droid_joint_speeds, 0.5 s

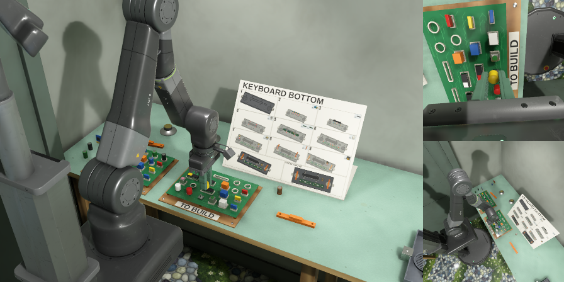R joints 3 36 120 -1 24 88, 373 -85 79, 0 -1 -100, -100 1 0, 18. Torso joints 496. Base. Camera -631 -663 1039, 72 40 -57, 47 -88 -2

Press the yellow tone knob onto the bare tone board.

[-0.09, 0.11, 0.05, 0.00, -0.16, 0.09, 1.00, 0.000, 0.000, 0.000, 0.000]
